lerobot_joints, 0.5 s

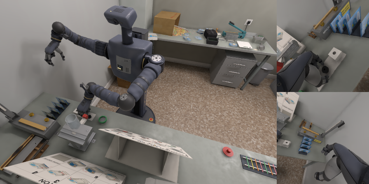R joints 118 104 -74 132 92 -97 37, 329 -419 313, 0 0 -100, 98 -17 0, 68, tips 15 5 124, 24 88 125, 6 88 125, -10 40 66, -22 39 60. L joints 80 -2 -102 97 41 -82 97, 455 -140 26, 0 0 -100, -99 17 0, 23, tips 15 -20 124, 15 -74 126, 6 -43 74, -10 -40 66, -21 -39 59. Torso joints 661. Base. Camera 752 461 811, -62 -33 -72, -48 88 0
{"right_j1.pos": 118.2, "right_j2.pos": 103.7, "right_j3.pos": -73.7, "right_j4.pos": 132.3, "right_j5.pos": 91.8, "right_j6.pos": -97.3, "right_j7.pos": 36.8, "right_grip.pos": 71, "right_thumb_x.pos": 14.8, "right_thumb_y.pos": 4.8, "right_thumb_z.pos": 124.3, "right_index_x.pos": 23.9, "right_index_y.pos": 88.5, "right_index_z.pos": 125.5, "right_middle_x.pos": 6.4, "right_middle_y.pos": 87.9, "right_middle_z.pos": 125.3, "right_ring_x.pos": -9.9, "right_ring_y.pos": 40.0, "right_ring_z.pos": 65.7, "right_little_x.pos": -21.6, "right_little_y.pos": 38.7, "right_little_z.pos": 59.7, "left_j1.pos": 80.1, "left_j2.pos": -1.7, "left_j3.pos": -102.2, "left_j4.pos": 97.0, "left_j5.pos": 41.4, "left_j6.pos": -82.3, "left_j7.pos": 97.1, "left_grip.pos": 24, "left_thumb_x.pos": 15.1, "left_thumb_y.pos": -20.1, "left_thumb_z.pos": 123.9, "left_index_x.pos": 15.3, "left_index_y.pos": -73.6, "left_index_z.pos": 125.6, "left_middle_x.pos": 5.9, "left_middle_y.pos": -43.4, "left_middle_z.pos": 74.0, "left_ring_x.pos": -9.9, "left_ring_y.pos": -40.3, "left_ring_z.pos": 66.0, "left_little_x.pos": -20.9, "left_little_y.pos": -38.9, "left_little_z.pos": 59.4, "t1.pos": 661.5, "forward.pos": 0.0, "left.pos": 0.0, "turn_left.pos": 0.0}

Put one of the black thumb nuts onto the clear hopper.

{"right_j1.pos": 118.2, "right_j2.pos": 103.6, "right_j3.pos": -73.6, "right_j4.pos": 132.2, "right_j5.pos": 91.8, "right_j6.pos": -97.4, "right_j7.pos": 36.8, "right_grip.pos": 71, "right_thumb_x.pos": 14.8, "right_thumb_y.pos": 4.8, "right_thumb_z.pos": 124.3, "right_index_x.pos": 23.8, "right_index_y.pos": 88.7, "right_index_z.pos": 125.4, "right_middle_x.pos": 6.3, "right_middle_y.pos": 88.1, "right_middle_z.pos": 125.3, "right_ring_x.pos": -9.9, "right_ring_y.pos": 40.0, "right_ring_z.pos": 65.4, "right_little_x.pos": -21.3, "right_little_y.pos": 38.8, "right_little_z.pos": 59.8, "left_j1.pos": 78.3, "left_j2.pos": -1.5, "left_j3.pos": -100.7, "left_j4.pos": 97.0, "left_j5.pos": 39.9, "left_j6.pos": -83.5, "left_j7.pos": 95.9, "left_grip.pos": 16, "left_thumb_x.pos": 15.1, "left_thumb_y.pos": -25.1, "left_thumb_z.pos": 124.9, "left_index_x.pos": 15.3, "left_index_y.pos": -67.6, "left_index_z.pos": 125.6, "left_middle_x.pos": 6.3, "left_middle_y.pos": -43.4, "left_middle_z.pos": 74.0, "left_ring_x.pos": -10.0, "left_ring_y.pos": -39.7, "left_ring_z.pos": 65.5, "left_little_x.pos": -21.0, "left_little_y.pos": -39.1, "left_little_z.pos": 59.0, "t1.pos": 660.9, "forward.pos": 0.0, "left.pos": 0.0, "turn_left.pos": 0.0}
